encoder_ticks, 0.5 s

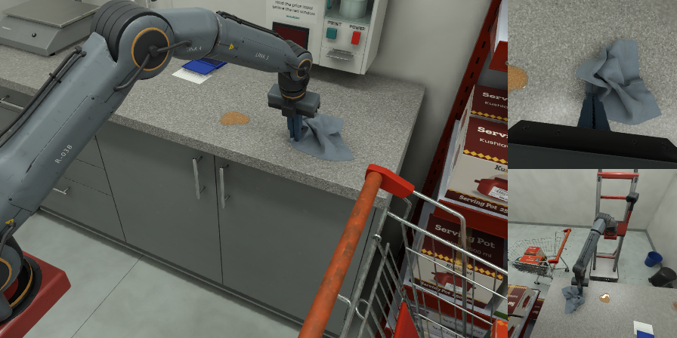R joints 21 48 70 7 47 -24, 803 -258 926, 27 -1 -96, 0 -100 1, 2. Torso joints 624. Camera -129 -574 1630, 69 33 -65, 44 -90 1
2282,2599,2843,2126,2585,1771,2,624

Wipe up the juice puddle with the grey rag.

2247,2573,2875,2113,2576,1812,0,624
